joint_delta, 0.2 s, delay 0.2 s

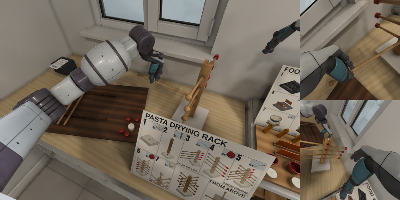R joints 95 61 -53 106 86 -76 3, 715 -286 423, 0 1 -100, 78 62 0, 119, tips 21 -14 152, 30 130 153, 6 130 155. L joints 73 36 -45 94 48 -86 22, 787 181 171, -20 7 -98, -94 28 21, 5, tips 21 -44 153, 33 -69 154, 9 -69 154. Torso joints 482. Base. Head 17 48. Camera 190 23 684, 64 19 -74, 29 -96 0

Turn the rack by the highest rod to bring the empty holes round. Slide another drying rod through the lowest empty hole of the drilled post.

R500500500500500500500499t500500500i500500500m500500500 L500498499505499497505495t499486495i500505498m499508496 B500500500
